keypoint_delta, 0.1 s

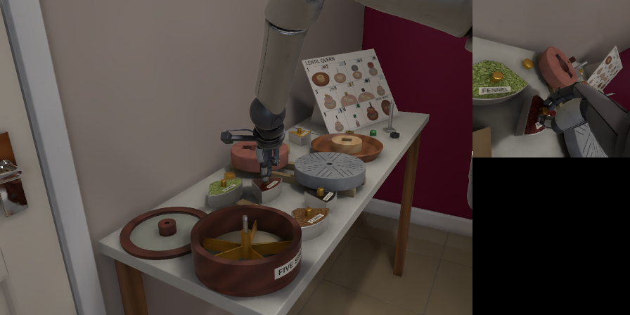R 50 367 827, 0 100 0, 12 0 99, 18, tips 13 24 104, 20 55 105, 5 55 105, -8 34 56. Base. Camera 418, -2 36 93, 100 5 0

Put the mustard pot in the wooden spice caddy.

R500505500501501508499501493t500504500i500496500m500496500r500500500
